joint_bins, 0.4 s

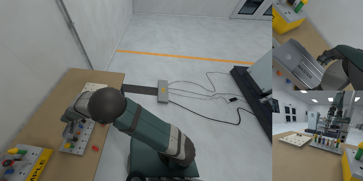R joints -72 44 95 3 -11, 247 612 204, 12 -1 -99, 15 99 1, 64, tips 14 8 124, 24 87 125, 7 87 125. Torso joints 776. Base. Head 0 54. Camera 9 174 898, 59 0 -81, 0 -100 0

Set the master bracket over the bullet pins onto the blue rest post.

127 127 129 128 128 132 129 128 129 128 128 128 128 128 128 128 113 128 129 128 128
